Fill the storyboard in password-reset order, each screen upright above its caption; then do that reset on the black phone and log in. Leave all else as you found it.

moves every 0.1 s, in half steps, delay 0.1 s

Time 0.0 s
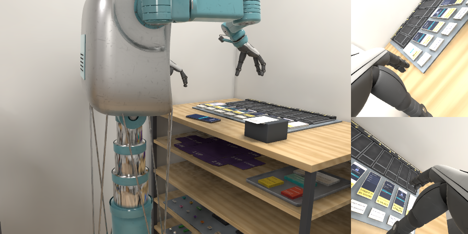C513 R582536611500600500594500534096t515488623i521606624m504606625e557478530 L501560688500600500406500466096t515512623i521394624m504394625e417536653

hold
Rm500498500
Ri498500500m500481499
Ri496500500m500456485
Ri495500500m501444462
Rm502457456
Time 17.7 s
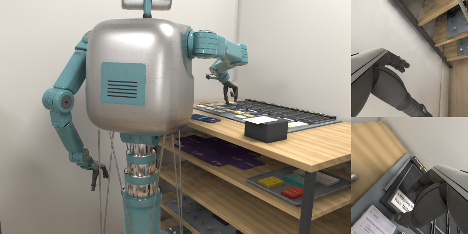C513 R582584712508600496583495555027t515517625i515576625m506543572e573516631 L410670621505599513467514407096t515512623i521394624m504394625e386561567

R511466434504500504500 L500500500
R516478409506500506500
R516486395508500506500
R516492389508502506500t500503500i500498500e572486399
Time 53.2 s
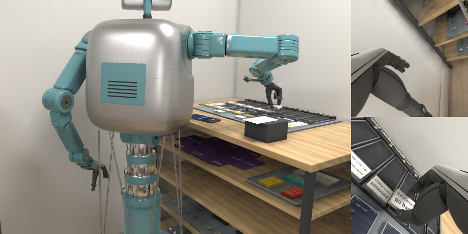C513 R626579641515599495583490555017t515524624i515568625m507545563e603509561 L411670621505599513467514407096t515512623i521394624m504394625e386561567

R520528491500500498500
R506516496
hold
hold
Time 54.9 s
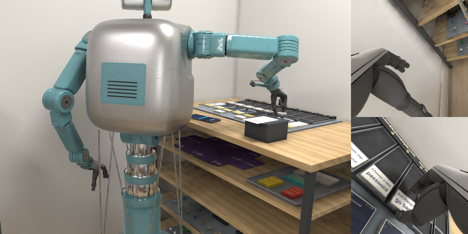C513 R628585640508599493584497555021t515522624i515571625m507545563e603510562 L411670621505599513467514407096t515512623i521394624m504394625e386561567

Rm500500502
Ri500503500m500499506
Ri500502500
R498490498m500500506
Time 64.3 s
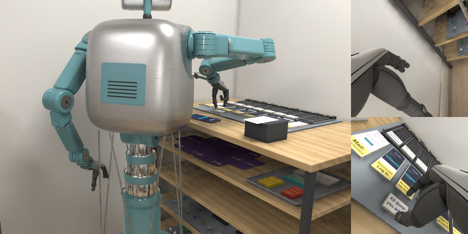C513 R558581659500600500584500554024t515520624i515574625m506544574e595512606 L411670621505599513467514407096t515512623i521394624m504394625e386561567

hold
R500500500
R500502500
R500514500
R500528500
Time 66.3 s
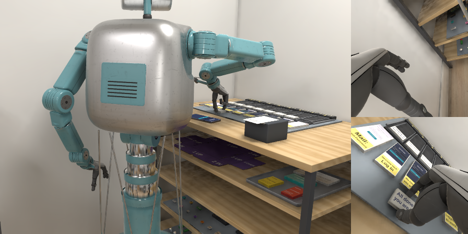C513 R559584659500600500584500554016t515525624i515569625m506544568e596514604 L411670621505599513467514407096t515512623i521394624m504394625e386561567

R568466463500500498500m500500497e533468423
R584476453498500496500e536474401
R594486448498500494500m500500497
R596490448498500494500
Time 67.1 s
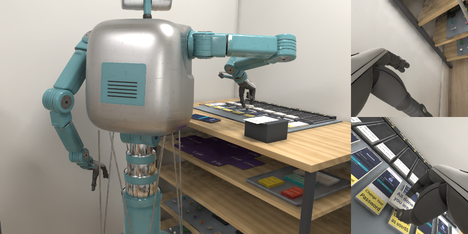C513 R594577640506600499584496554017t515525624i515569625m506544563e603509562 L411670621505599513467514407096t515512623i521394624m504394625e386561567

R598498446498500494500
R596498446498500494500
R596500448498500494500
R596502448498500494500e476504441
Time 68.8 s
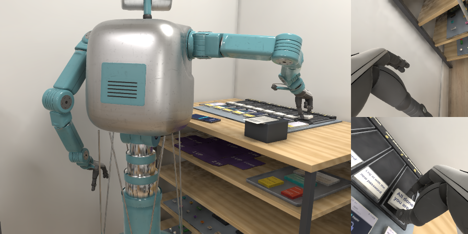C513 R648583611516599496583489555017t515525624i515569625m506545563e595509536 L411670621505599513467514407096t515512623i521394624m504394625e386561567

R498516500500500498500
R498514500
R498506500500500498500
R496502500
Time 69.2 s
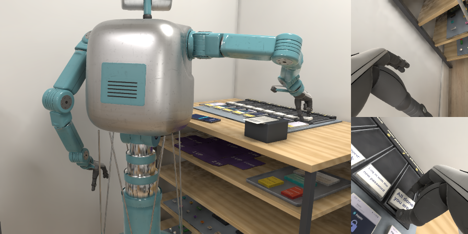C513 R648585611517598496583488555017t515525624i515569625m506545563e596510537 L411670621505599513467514407096t515512623i521394624m504394625e386561567

R492502502500500502500t500507499i501493499
R496504500498500510500t500502500i500498500
R502504500497502516500t500499500i500501500
R502502502497502514500t500499500
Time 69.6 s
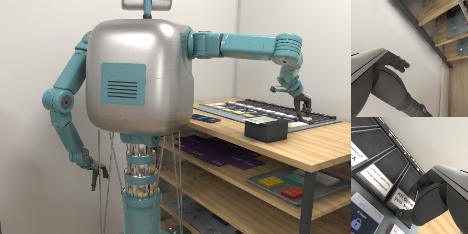C513 R647585611513599495583492555018t515524624i515570625m506545563e596509538 L411670621505599513467514407096t515512623i521394624m504394625e386561567

Rt500498500i500502500
Rt500498500i500502500
Rt500495500i500505500m500500502
Rm500499506
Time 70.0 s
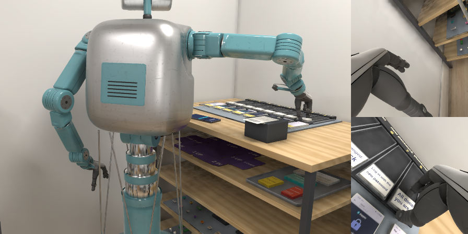C513 R646586611508599494584496554021t515522624i515572625m506545563e597509538 L411670621505599513467514407096t515512623i521394624m504394625e386561567

hold
Rm500500506
R500490500500498500500m500500506
R498474500500496498500
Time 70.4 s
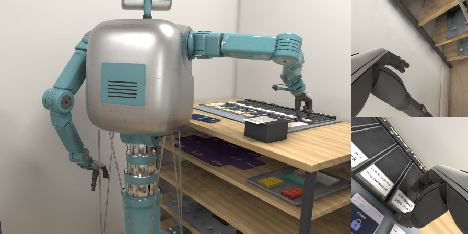C513 R646585611508599494584496554026t515518624i515576625m506544570e596509538 L411670621505599513467514407096t515512623i521394624m504394625e386561567

R492466502500488496500m500500503
R484468503498476494500
R476476505496468494500m500500501e487504473
R468484507496464492500
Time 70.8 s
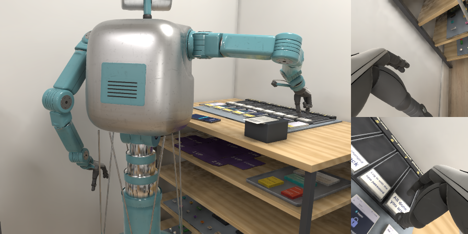C513 R644579611513599494577494564027t515518624i515576625m506544574e594509533 L411670621505599513467514407096t515512623i521394624m504394625e386561567

R462490506498462492500t500494500i500505500
R460494506498462492500t500491500i500509500
R460496506496462492500
R460498508496462492500
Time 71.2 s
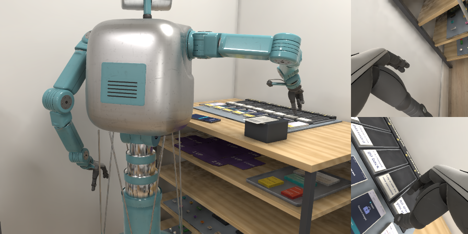C513 R637577613520598497556491582035t514512624i515582625m506544574e591508529 L411670621505599513467514407096t515512623i521394624m504394625e386561567

R460500506496462492500
R460500506498462492500
R460500506498462492500
R460502506496462492500t501500500
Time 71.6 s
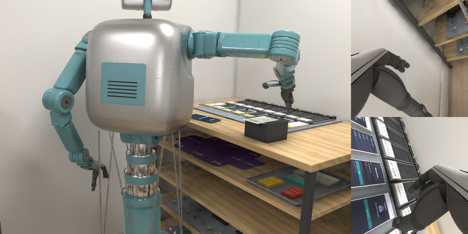C513 R629577614527596501531490595040t514509624i515585625m506544574e589506526 L411670621505599513467514407096t515512623i521394624m504394625e386561567

R460502508496462492500e496490496
R460502508496462494500e498488498
R460502506498462494500
R462502506498462492500
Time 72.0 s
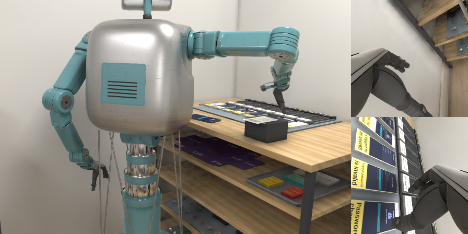C513 R620577616531595507503492600040t515509624i515585625m506544574e589503526 L411670621505599513467514407096t515512623i521394624m504394625e386561567

R462504506496462490500
R460504506496460492500
R460504506496460492500
R462504506498462492500e504496506
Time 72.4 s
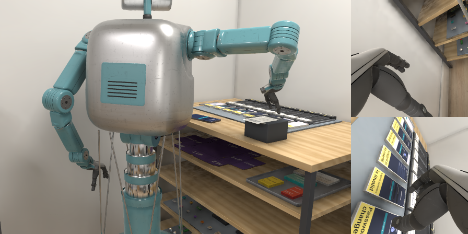C513 R612577618534593514475495597040t515509624i515585625m506544574e590499527 L411670621505599513467514407096t515512623i521394624m504394625e386561567

R462506506498464492500
R466508507496464492500
R472512505496470494500
R480516503498480496500
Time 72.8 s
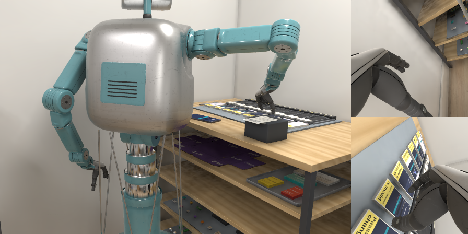C513 R605579619535591521451499587040t515509624i515585625m506544574e590500528 L411670621505599513467514407096t515512623i521394624m504394625e386561567

R488516502500488498500
R496510502500494498500
hold
R500500500
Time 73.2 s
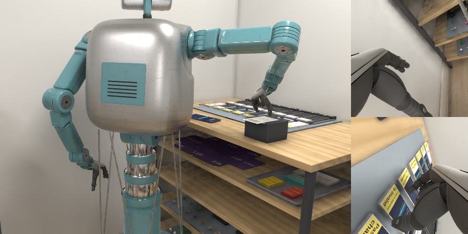C513 R603581620535591524444500583040t515509624i515585625m506544574e591500529 L411670621505599513467514407096t515512623i521394624m504394625e386561567

hold
R498502500
R498514502
R496528504
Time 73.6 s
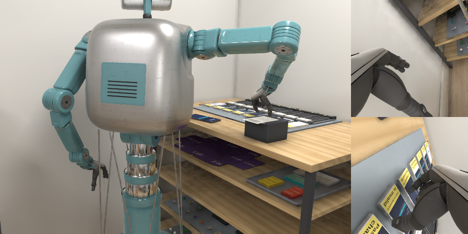C513 R602582620535591524444500583040t515509624i515585625m506544574e592501530 L410670621505599513467514407096t515512623i521394624m504394625e386561567

R498530504
R500524502t499503500i500497500
R500516500t499505500i500495500
R500508500t500505500i500495500
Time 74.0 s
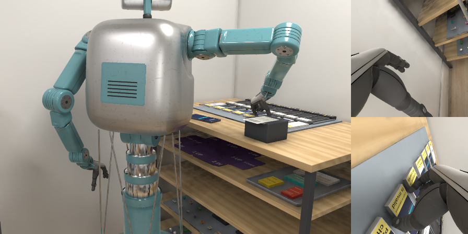C513 R602587620535591524444500583037t515511624i515582625m506544574e593502532 L411670621505599513467514407096t515512623i521394624m504394625e386561567

R500504500t500504500i500495500
Rt501501500i501498500
Rt501505500i501494500m500500498
Rt501509499i501490499m500500497
Rt501510499m500500497
Rt501511499i501489499m500500497
Rt501511499i501488499m500500497
R500492500m500500497
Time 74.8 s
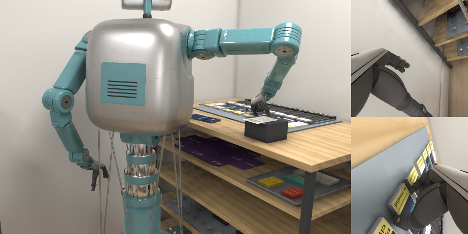C513 R602588620535591524444500583033t515513624i515580625m506544570e593502533 L411670621505599513467514407096t515512623i521394624m504394625e386561567

R500476504m500500497
R499462520
R496460546t501512499i501489499m500500497
R493466574
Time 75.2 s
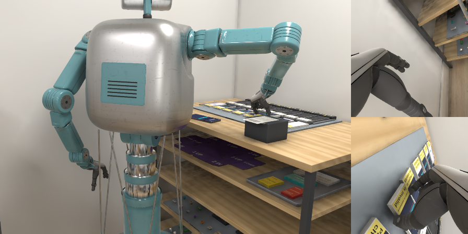C513 R602582623535591524444500583033t515513624i515579625m506544567e594501533 L411670621505599513467514407096t515512623i521394624m504394625e386561567

R492474594498500500500m500500497
R492482606496500500500
R492488610
R490490610498502500500m500501498
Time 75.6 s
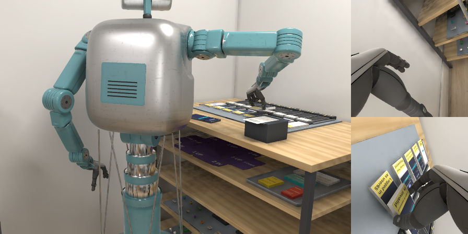C513 R600578643535591522444502583033t515513624i515579626m506544564e601508549 L411670621505599513467514407096t515512623i521394624m504394625e386561567

R490492608496502500500
R490494608
R490494610498500500500e506518608
R490496610498502500500e498514610
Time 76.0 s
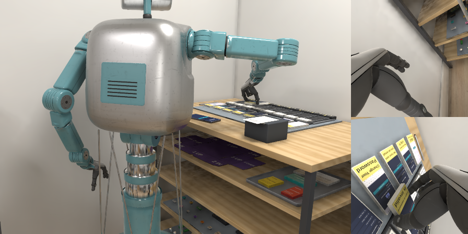C513 R598576665535592519445503583033t515513624i515579626m506545562e604514571 L411670621505599513467514407096t515512623i521394624m504394625e386561567

R492494610496502500500
R490498608
R490498608498500500500
R492502608498500500500
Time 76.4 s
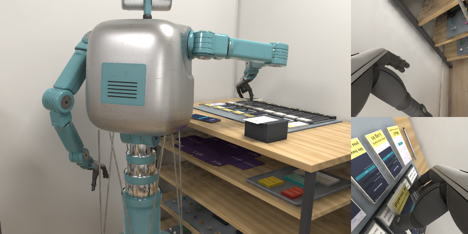C513 R596575688534592516446505584033t515513624i515579626m506545562e599517594 L410670621505599513467514407096t515512623i521394624m504394625e386561567

R492504608496500500500
R492506606
R492510598
R493518574500502498500
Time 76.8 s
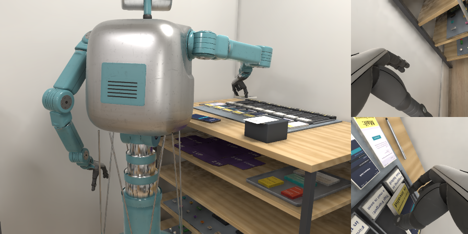C513 R594576710534593514446507584033t515513624i515579626m506545562e587520617 L411670621505599513467514407096t515512623i521394624m504394625e386561567

R496530544
R499530522
hold
hold
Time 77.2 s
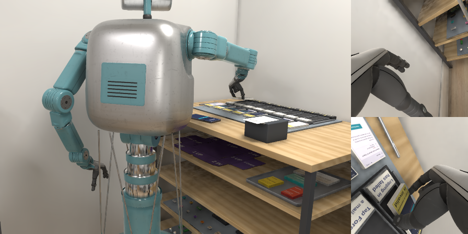C513 R593581719535593513446508584033t515513624i515579626m506545562e579522625 L411670621505599513467514407096t515512623i521394624m504394625e386561567

hold
hold
R502508502500496500500
R502514504500494502500
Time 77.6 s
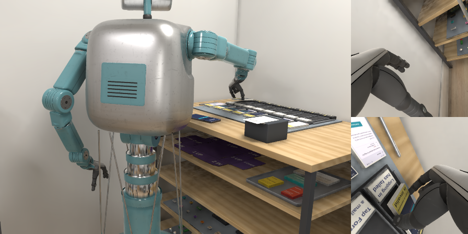C513 R593581719535593514446508584033t515513624i515579626m506545562e579523625 L411670621505599513467514407096t515512623i521394624m504394625e386561567

R500512502
R500506502
R502502506
R502502508t500508499i501492499
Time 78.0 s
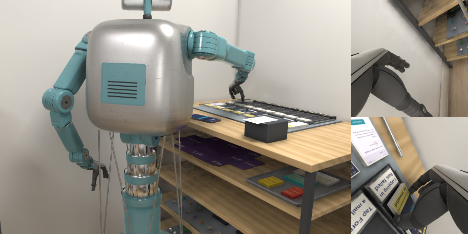C513 R593584720534593514444507583033t515513624i515579626m506545562e576524627 L411670621505599513467514407096t515512623i521394624m504394625e386561567

R502502504506500504500t500503500i500497500
R504502500512500506500t499500500i500501500
R504502498510500506500t499500500i500502500
R504500498t499499500i500503500
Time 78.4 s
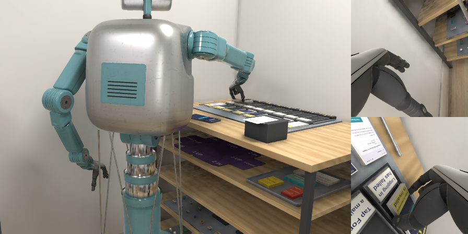C513 R593584720531593519444502583036t516511624i515580626m506545562e578525625 L411670621505599513467514407096t515512623i521394624m504394625e386561567

Rt499498500i500503500
Rt500497500i500503500
Rt500497500
Rt500499500i500502500m500499504
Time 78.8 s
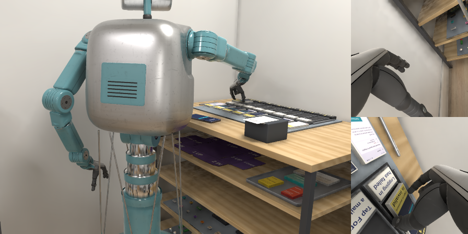C513 R594584720530593519444501583040t515509624i515583626m506545562e578525625 L411670621505599513467514407096t515512623i521394624m504394625e386561567

Rm500498507
R498490496m500499509
R496472492e523478481
R491462474502500498500m500501505e548472458
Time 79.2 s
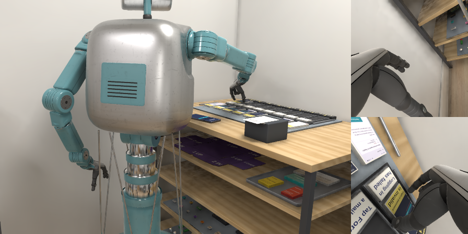C513 R593583720530593519444501583040t515508624i515585626m506543570e580524623 L411670621505599513467514407096t515512623i521394624m504394625e386561567

R478468449
R469482425502500498500m500500502
R462490410502502498500
R456496402
